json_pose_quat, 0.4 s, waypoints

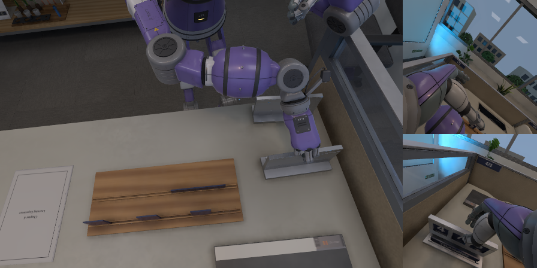R 622 171 136, 3 23 -97, 100 -8 1, 25, tips 15 27 124, 23 67 126, 7 67 126, -10 40 64. L 472 46 506, 41 -85 -34, -89 -45 7, 96, tips 15 12 123, 21 -106 124, 4 -106 125, -13 -107 122. Base. Camera 831 -124 729, -47 4 -88, 20 98 -7
{"right": {"position": [0.622, 0.171, 0.136], "rotation": [0.075, -0.731, -0.672, -0.090], "gripper": 0.025, "thumb": [0.015, 0.027, 0.124], "index": [0.023, 0.067, 0.126], "middle": [0.007, 0.067, 0.126], "ring": [-0.010, 0.040, 0.064]}, "left": {"position": [0.472, 0.046, 0.506], "rotation": [0.324, 0.707, -0.412, 0.475], "gripper": 0.096, "thumb": [0.015, 0.012, 0.123], "index": [0.021, -0.106, 0.124], "middle": [0.004, -0.106, 0.125], "ring": [-0.013, -0.107, 0.122]}, "base": [0.000, 0.000, 0.000]}

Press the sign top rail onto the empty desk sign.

{"right": {"position": [0.593, 0.103, 0.164], "rotation": [0.102, -0.701, -0.672, -0.217], "gripper": 0.026, "ring": [-0.010, 0.040, 0.065]}, "left": {"position": [0.472, 0.045, 0.506], "rotation": [0.323, 0.707, -0.412, 0.475]}}
